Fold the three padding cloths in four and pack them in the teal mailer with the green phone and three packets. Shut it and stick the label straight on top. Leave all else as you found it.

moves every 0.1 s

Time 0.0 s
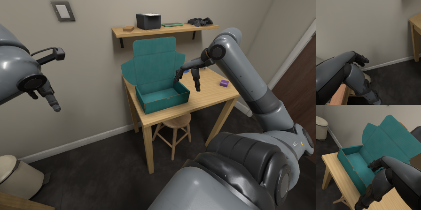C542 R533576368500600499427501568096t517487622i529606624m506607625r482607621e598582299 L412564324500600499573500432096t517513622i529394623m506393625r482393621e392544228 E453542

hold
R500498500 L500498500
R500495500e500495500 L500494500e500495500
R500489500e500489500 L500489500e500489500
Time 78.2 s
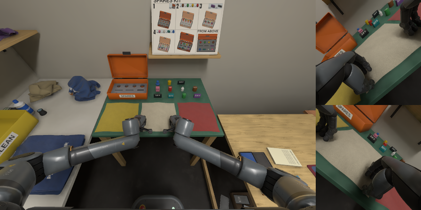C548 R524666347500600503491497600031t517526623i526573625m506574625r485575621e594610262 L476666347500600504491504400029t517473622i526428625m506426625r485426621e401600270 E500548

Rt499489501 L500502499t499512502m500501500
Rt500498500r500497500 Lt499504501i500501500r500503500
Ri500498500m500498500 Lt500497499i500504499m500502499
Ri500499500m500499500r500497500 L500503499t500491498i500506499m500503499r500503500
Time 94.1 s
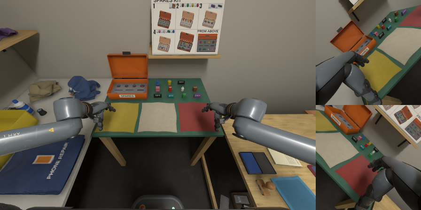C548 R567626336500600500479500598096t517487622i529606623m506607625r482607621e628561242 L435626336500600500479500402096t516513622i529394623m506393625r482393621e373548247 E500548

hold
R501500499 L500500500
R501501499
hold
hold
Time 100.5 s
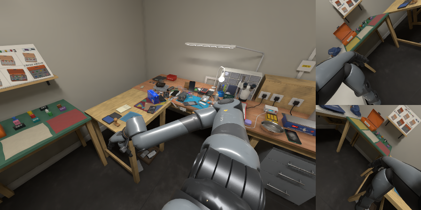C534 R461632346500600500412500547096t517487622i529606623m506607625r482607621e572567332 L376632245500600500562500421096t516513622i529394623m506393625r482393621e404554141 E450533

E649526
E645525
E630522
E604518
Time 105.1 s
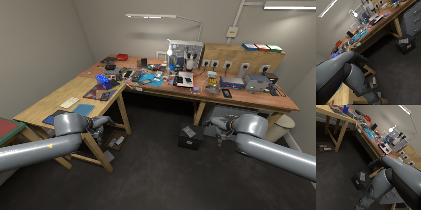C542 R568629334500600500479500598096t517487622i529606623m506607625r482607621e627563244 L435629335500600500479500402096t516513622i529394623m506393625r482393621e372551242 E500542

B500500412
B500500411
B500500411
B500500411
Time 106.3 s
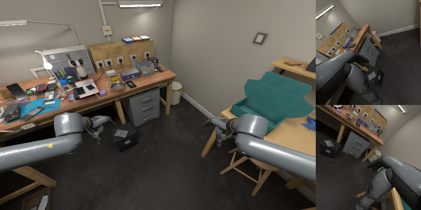C542 R568629334500600500479500598096t517487622i529606623m506607625r482607621e627563244 L435629335500600500479500402096t516513622i529394623m506393625r482393621e372551242 E500542

B500500418
B500500420
B500500422
B500500424
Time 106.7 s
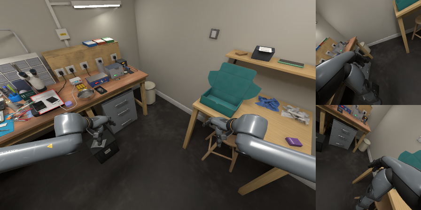C542 R568629334500600500479500598096t517487622i529606623m506607625r482607621e627563244 L435629335500600500479500402096t516513622i529394623m506393625r482393621e372551242 E500542

B500500426
B500500428
B500500431
B500500433
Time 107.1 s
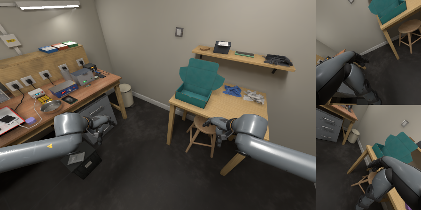C542 R568629334500600500479500598096t517487622i529606623m506607625r482607621e627563243 L435629335500600500479500402096t516513622i529394623m506393625r482393621e372551243 E500542

B500500436
R499499500 B500500438
B500500441
B500500444
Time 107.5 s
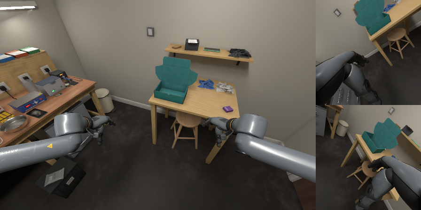C542 R568629334500600500479500598096t517487622i529606623m506607625r482607621e628563243 L435629335500600500479500402096t516513622i529394623m506393625r482393621e373551243 E500542

R500500500 B500500448
B500500451
B500500453
L499500499 B500500456
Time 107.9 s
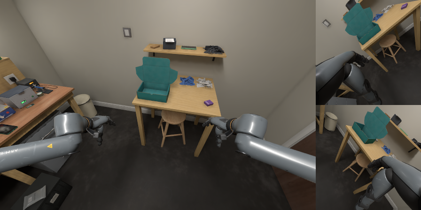C542 R568629334500600500479500598096t517487622i529606623m506607625r482607621e628563242 L435629335500600500479500402096t516513622i529394623m506393625r482393621e373551244 E500542

B500500460
B500500464
B500500467
R499500500 B500500470
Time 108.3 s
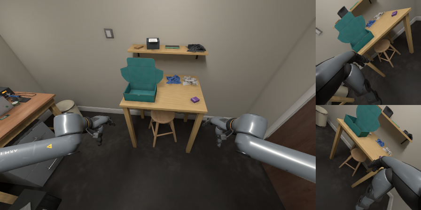C542 R568629334500600500479500598096t517487622i529606623m506607625r482607621e628563242 L435629335500600500479500402096t516513622i529394623m506393625r482393621e373551244 E500542

B500500474
B500500478
B500500482
R499500501 L499500500 B500500485
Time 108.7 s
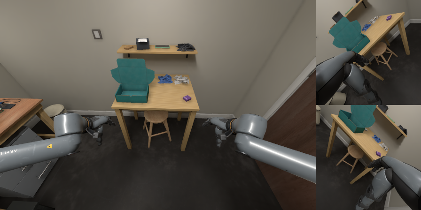C542 R568629334500600500479500598096t517487622i529606623m506607625r482607621e628563240 L435629335500600500479500402096t516513622i529394623m506393625r482393621e373551246 E500542

B500500489
B500500492
hold
hold
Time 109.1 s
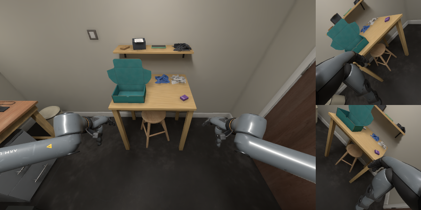C542 R567629334500600500479500598096t517487622i529606623m506607625r482607621e628564241 L435629335500600500479500402096t516513622i529394623m506393625r482393621e373551246 E500542

hold
B501500500
B505500500
B514500500
B524500499
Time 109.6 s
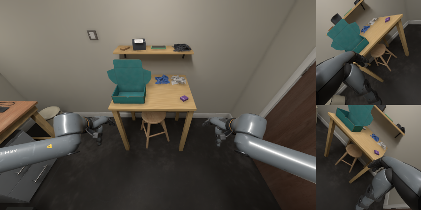C542 R567629335500600501479499598096t517487622i529606623m506607625r482607621e628564242 L435629335500600501479501402096t516513622i529394623m506393625r482393621e373551247 E500542

B533500499
B541500498
B549500498
B556500498
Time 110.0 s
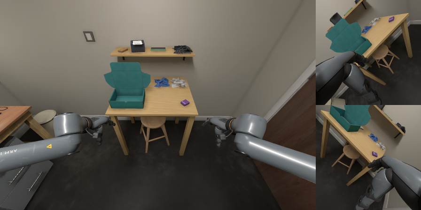C542 R567629334500600501479500598096t517487622i529606623m506607625r482607621e628564244 L435629335500600500479501402096t516513622i529394623m506393625r482393621e373551249 E500542

B560500498
B564500497
B567500497
B569500497
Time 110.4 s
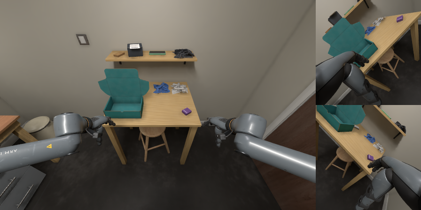C542 R567629334500600500479500598096t517487622i529606623m506607625r482607621e628564241 L435629335500600500479500402096t516513622i529394623m506393625r482393621e373551246 E500542

B569500497
B567500497
B564500497
B561500498
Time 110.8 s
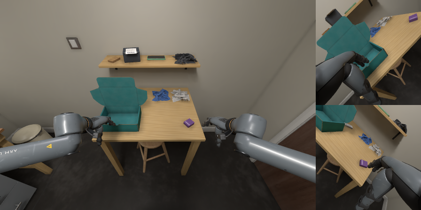C542 R567629334500600500479500598096t517487622i529606623m506607625r482607621e628563240 L435629335500600500479500402096t516513622i529394623m506393625r482393621e373551245 E500542

B556500498
B549500498
B542500498
B533500499
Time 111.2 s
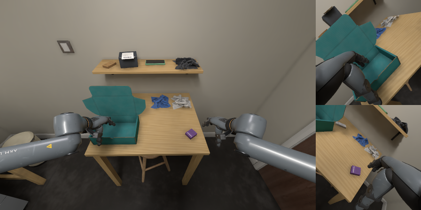C542 R567629334500600500479500598096t517487622i529606623m506607625r482607621e628563240 L435629334500600500479500402096t516513622i529394623m506393625r482393621e373551245 E500542

B524500499
B515500500
B507500500
hold
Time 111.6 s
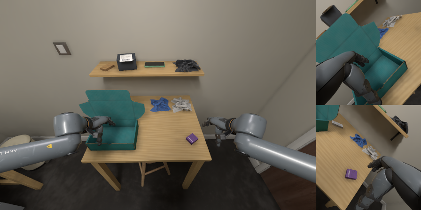C542 R567629334500600500479500598096t517487622i529606623m506607625r482607621e628563240 L435629335500600500479500402096t516513622i529394623m506393625r482393621e373551245 E500542

hold
hold
hold
hold
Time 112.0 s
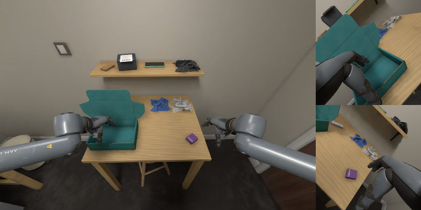C542 R567629334500600500479500598096t517487622i529606623m506607625r482607621e628564241 L435629335500600500479500402096t516513622i529394623m506393625r482393621e373551246 E500542

R496509506500496500500t500505502i499490502m500495500r500495500 L488498494500498500500
R491517511500492500500t500511502m500489500r501489500 L475495486500495500500
R489520513500491500500t500511502i499492501m500488500r501488500 L470495483500494500500
R489520513501491500500i500496500m500495500r500495500 L471495484500495500500
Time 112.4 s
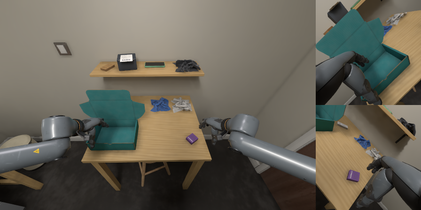C542 R564635338500600500471500596084t517496624i528597625m506597625r483597621e626571245 L426627330500600501485501401096t516513622i529394623m506393625r482393621e374540240 E500542

R489521514501490501500t500504500i500496500m500496500r500496500 L471495485500495500500
R489521514501490501500t500503500 L471495485499494500500
R490520513501491500500i500499500m500498500 L471496485499494500500
R490520513500491500500t500509501i500495501m500496500 L471496485500495500500
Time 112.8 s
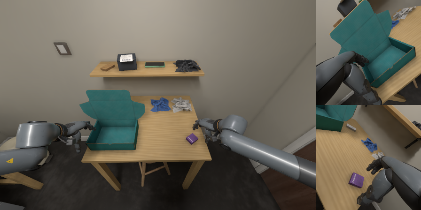C542 R560644344500600501457499590076t517500624i528593625m506593625r483593621e623579251 L414625323500600500494500400096t516513622i529394623m506393625r482393621e379524234 E500542

R489520513500491500500t500501500i500501500m500499500 L470495484500495500500
R489520513501491500500t500506500i500497500m500498500 L472495485499495500500
R489520513501491500500t500496499i500502499m500501500 L483497491499496500500
R491518512501491500500t500500499m500499500
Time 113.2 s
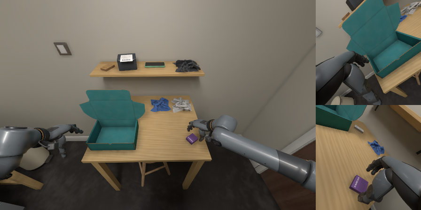C542 R555653350499600501445499583070t517505624i528591625m506591625r483593621e619585258 L403623318500600500501500400096t516513622i529394623m506393625r482393621e384517229 E500542

R494511508t500496500i500501500m500501500 L500501500
R498504503t500498500
R500500500500500501500 L500500499
hold
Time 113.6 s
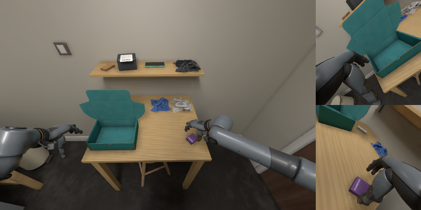C542 R553656352499600502441498581074t517502624i528592625m506592625r483593621e617586260 L403624318500600499501499400096t516513622i529394623m506393625r482393621e384517229 E500542

R500499500500500500500
R500500500
R500502500t500501500i500499500m500497500r500497500
R501509500t500504500i500497500m500496500r500495500
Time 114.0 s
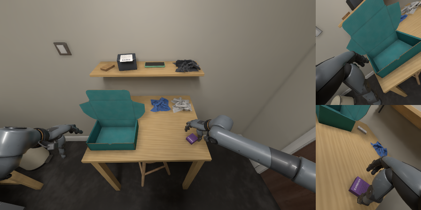C542 R554656352499600502441498580074t517502624i528592625m506592625r483592621e617586260 L403624318500600499501499400096t516513622i529394623m506393625r482393621e384517229 E500542

R501516500
R501519500t500501500i500501500m500499500r500498500
R501519501t500505500i500498500m500498500
R500515500t500499500i500501500m500499500
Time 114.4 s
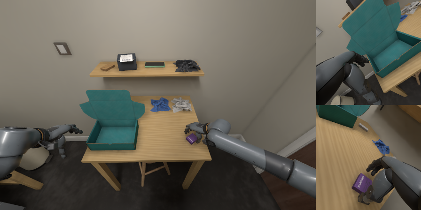C542 R554664352499600502441498580068t517505624i528590625m506589625r484588621e615590261 L403624318500600499501499400096t516513622i529394623m506393625r482393621e384517229 E500542

R500509500t500503500i500498500m500499500
R500506500t500499500m500501500
R500506500
hold
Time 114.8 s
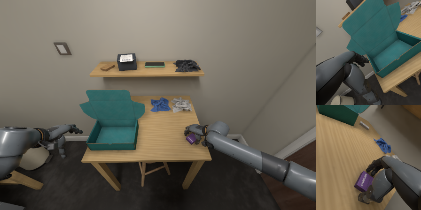C542 R554668352499600502441498580066t517506624i527588625m506588625r484588621e614592261 L403624318500600500501500400096t516513622i529394623m506393625r482393621e384517229 E500542

hold
Rt500501500i500499500m500497500r500497500
Rt500503500i500497500m500495500r500495500
Rm500495500
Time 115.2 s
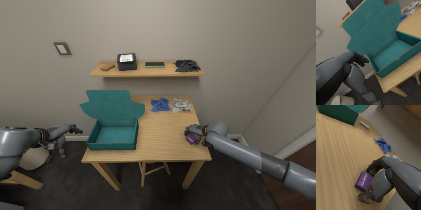C542 R554668352499600502441498580062t517507624i527587625m506585625r484585621e614592261 L403624318500600499501499400096t516513622i529394623m506393625r482393621e384517229 E500542

Rt500504500i500497500m500495500r500495500
Rt500503500i500497500m500495500r500495500
Rt500503500i500497500m500495500r500495500
Rt500503500i500496500m500495500r500495500
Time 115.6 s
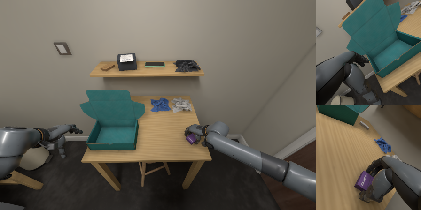C542 R554668352499600502441498580055t517510624i527584625m506580625r484580621e614592261 L403624318500600499501499400096t516513622i529394623m506393625r482393621e384517229 E500542

Rt500504500i500496500m500495500r500495500
Ri500496500m500495500r500495500
Rt500499500i500495500m500499500r500495500
Ri500495500r500498500
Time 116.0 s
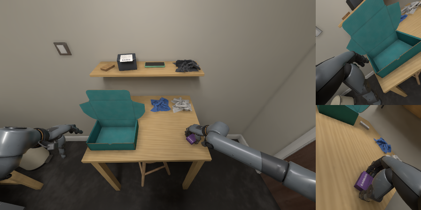C542 R554668352499600502441498580049t517511624i526578625m506576625r485574621e614592261 L403624318500600499501499400096t516513622i529394623m506393625r482393621e384517229 E500542

Ri499494500r500501500
Ri499494500r500501500
Rt500503500i500498500m500499500r500499500
Rt500508499i500497499m500498499
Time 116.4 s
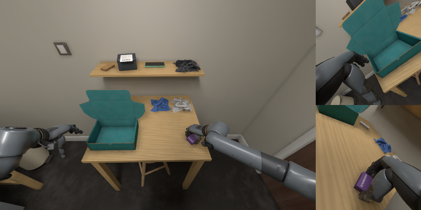C542 R554668352499600502441498580049t517510624i526574625m506576625r485575621e614592261 L403624318500600499501499400096t516513622i529394623m506393625r482393621e384517229 E500542

Rt501512499i500496499m500497499
Rt501512499i500494499m500497499r500498499
Rt501512499i499492499m500496500
hold
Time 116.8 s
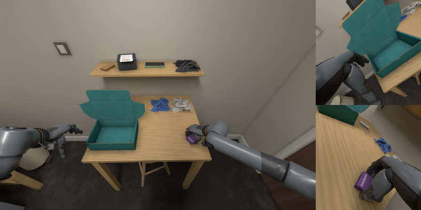C542 R554668352499600502441498580045t517513624i526574625m506574625r485574621e614592261 L403624318500600499501499400096t516513622i529394623m506393625r482393621e384517229 E500542

R500500500r500499500
hold
hold
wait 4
R500493500
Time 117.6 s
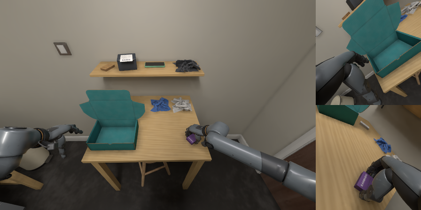C542 R554668352499600502441498581045t517512624i526574625m506574625r485574621e614592261 L403624318500600499501499400096t516513622i529394623m506393625r482393621e384517229 E500542

R500486500
R500484501
R498484500
R487482500500503500500
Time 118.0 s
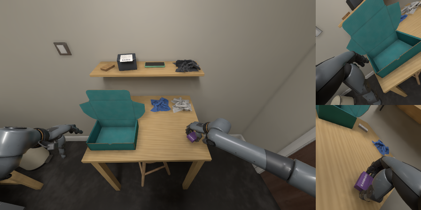C542 R553661352499600502441498581045t517512624i526574625m506574625r485574621e615589261 L403624318500600499501499400096t516513622i529394623m506393625r482393621e384517229 E500542

R473480501500505500500
R467480502500506500500
R466480502500506500500
R467480502500506500500
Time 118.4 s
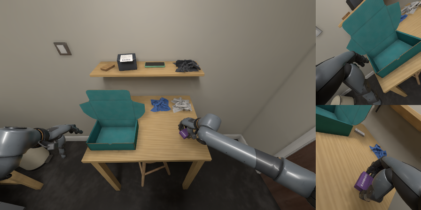C542 R539652353499600502449498586045t517512624i526574625m506574625r485574621e611594263 L403624318500600499501499400096t516513622i529394623m506393625r482393621e384517229 E500542

R467480502500506500500
R467480501500506500500
R466481501500507500500e482508517
R459486502500508500500
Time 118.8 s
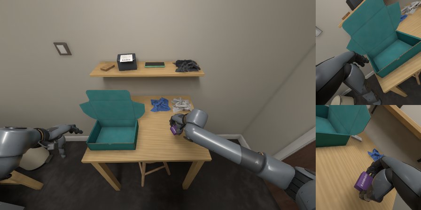C542 R524644354499600502458498591045t517512624i526574625m506574625r485574621e604598270 L403624318500600499501499400096t516513622i529394623m506393625r482393621e384517229 E500542

R453493503500508500500
R450497503500509500500
R450497503500509500500
R449496503500509500500
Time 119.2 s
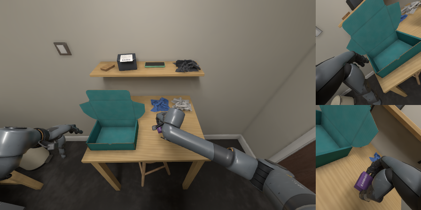C542 R502642355500600501471498596045t517512624i526574625m506574625r485574621e587605279 L403624318500600499501499400096t516513622i529394623m506393625r482393621e384517229 E500542

R449496503500509500500
R450496503501509501500e454501519
R450496503501509500500
R450496502500509500500
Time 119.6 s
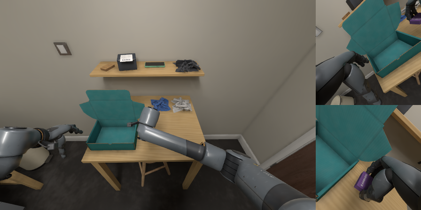C542 R480640357500600502484498599045t517512624i526574625m506574625r485574621e566606287 L403624318500600499501499400096t516513622i529394623m506393625r482393621e384517229 E500542

R451497502500508500500
R457500502500506500500
R463503502501505501500
R466506501501504501500e467490503
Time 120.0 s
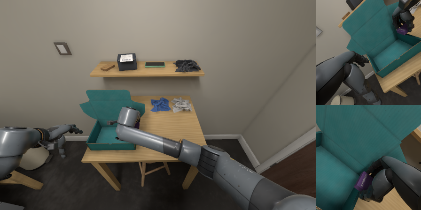C542 R462641357500600502494498600045t517512624i526574625m506574625r485574621e546603290 L403624318500600499501499400096t516513622i529394623m506393625r482393621e384517229 E500542

R466506501500503500500e468484506
R466505501500503500500e469478508
R468504501500503501500e471476507
R481502501501502501500e483485504
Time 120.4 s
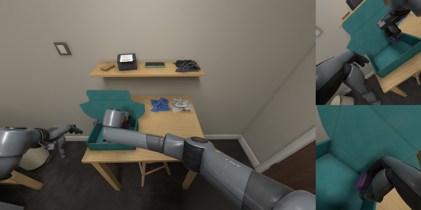C542 R448644358500600502499498600045t517512624i526574625m506574625r485574621e532594293 L403624318500600499501499400096t516513622i529394623m506393625r482393621e384517229 E500542

Re494495502
R501500500
hold
R501502500
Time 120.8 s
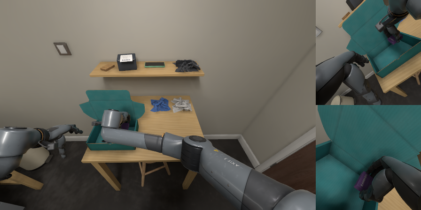C542 R447644358500600502499498600045t517512624i526574625m506574625r485574621e530593293 L403624318500600499501499400096t516513622i529394623m506393625r482393621e384517229 E500542

R500509502e500497502
R501517503m500496499e499494505
R502520504e498495504
R502521504e497496502
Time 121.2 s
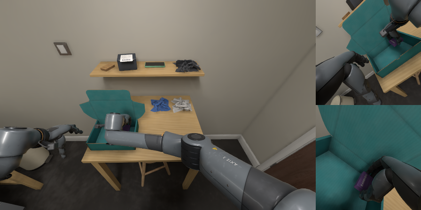C542 R448651359500600502499498600045t517512624i526574625m506574625r485574621e530591294 L403624318500600499501499400096t516513622i529394623m506393625r482393621e384517229 E500542

R502521503e496496502
R502520503e496495502
R502521503e493497500
R501520504e491497498
